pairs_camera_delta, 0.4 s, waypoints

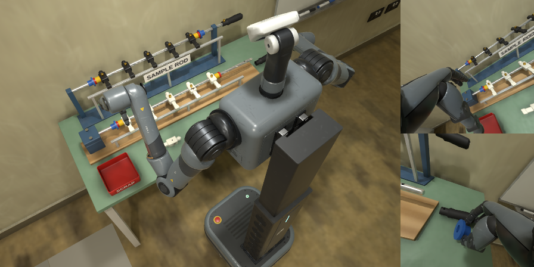R 416 -401 1804, -20 64 74, -32 -76 57, 8, tips 15 30 123, 25 65 125, 6 45 64, -14 43 57. L -308 -80 1268, 4 53 85, 61 66 -44, 96, tips 17 13 122, 29 -106 123, 6 -107 125, -18 -107 121. Base. Camera 1390, -4 -53 -85

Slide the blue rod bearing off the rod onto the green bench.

R: position x=+39 y=+18 z=+28 rotation rx=-3.1 ry=-4.6 rz=+3.1 grip=-8 thumb thumb_x=+6 thumb_y=+21 thumb_z=-7 index index_x=-2 index_y=-21 index_z=-8 middle middle_x=+0 middle_y=+0 middle_z=+0 ring ring_x=+0 ring_y=+0 ring_z=+0 | L: position x=-1 y=+0 z=+1 rotation rx=-0.1 ry=+0.0 rz=+0.0 | base forward=+0 left=+0 turn_left=+0.0
